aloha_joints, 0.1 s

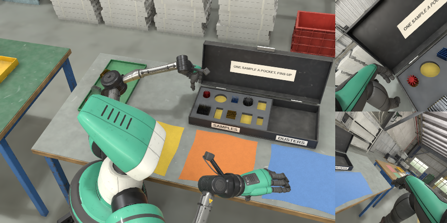R joints 20 111 42 125 87 -68 53, 499 -250 315, 43 0 -90, 90 0 43, 96, tips 15 -12 123, 21 106 124, 4 106 125, -13 107 122, -28 104 102. L joints 109 85 -73 107 60 -94 66, 531 480 117, 1 0 -100, -65 -76 -1, 44, tips 15 -17 124, 24 -77 126, 7 -76 125, -10 -40 66, -21 -39 60. Torso joints 118. Base. Camera 115 -739 1253, 15 68 -71, 96 -27 -6
[1.908, 1.475, -1.272, 1.872, 1.054, -1.640, 1.161, 0.46, 0.015, -0.017, 0.124, 0.024, -0.077, 0.126, 0.007, -0.076, 0.125, -0.010, -0.040, 0.066, -0.021, -0.039, 0.060, 0.349, 1.935, 0.727, 2.187, 1.518, -1.184, 0.919, 1.00, 0.015, -0.012, 0.123, 0.021, 0.106, 0.124, 0.004, 0.106, 0.125, -0.013, 0.107, 0.122, -0.028, 0.104, 0.102, 0.118, 0.000, 0.000, 0.000]

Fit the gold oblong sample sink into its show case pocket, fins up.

[1.901, 1.626, -1.244, 1.961, 1.115, -1.610, 1.077, 0.46, 0.015, -0.017, 0.124, 0.024, -0.077, 0.126, 0.007, -0.076, 0.125, -0.010, -0.041, 0.065, -0.021, -0.039, 0.060, 0.348, 1.935, 0.726, 2.187, 1.518, -1.183, 0.919, 1.00, 0.015, -0.012, 0.123, 0.021, 0.106, 0.124, 0.004, 0.106, 0.125, -0.013, 0.107, 0.122, -0.028, 0.104, 0.102, 0.118, 0.000, 0.000, 0.000]
